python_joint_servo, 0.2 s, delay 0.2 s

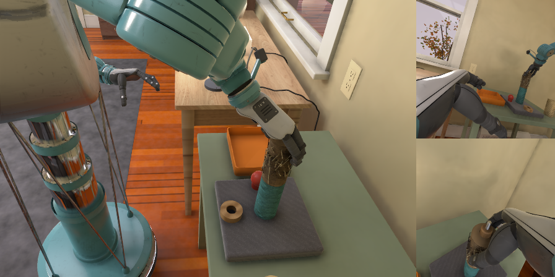R joints 78 67 -114 114 -154 80 -17, 436 -428 266, 43 4 -90, 9 -100 0, 71, tips 15 4 124, 21 90 125, 4 90 125. L joints -7 32 -45 81 -5 36 78, 273 66 156, 5 -93 -36, -93 9 -36, 96, tips 15 12 123, 21 -106 124, 4 -106 125. Torso joints 453. Base. Camera 57 -758 674, 39 66 -64, 88 -48 4
right.servo_j([1.359, 1.164, -1.987, 1.981, -2.696, 1.398, -0.292])
right.gripper.move(0.071)
right.move_thumb(0.015, 0.004, 0.124)
right.move_index(0.021, 0.090, 0.125)
right.move_middle(0.004, 0.090, 0.125)
left.servo_j([-0.129, 0.565, -0.780, 1.417, -0.080, 0.623, 1.362])
left.gripper.move(0.096)
left.move_thumb(0.015, 0.012, 0.123)
left.move_index(0.021, -0.106, 0.124)
left.move_middle(0.004, -0.106, 0.125)
torso.move(0.453)
base.move(0.000, 0.000, 0.000)

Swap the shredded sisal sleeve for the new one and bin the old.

right.servo_j([1.348, 1.152, -1.987, 1.965, -2.701, 1.389, -0.284])
right.move_thumb(0.015, 0.005, 0.124)
right.move_index(0.021, 0.088, 0.125)
right.move_middle(0.004, 0.089, 0.125)
left.servo_j([-0.128, 0.565, -0.781, 1.416, -0.080, 0.624, 1.362])
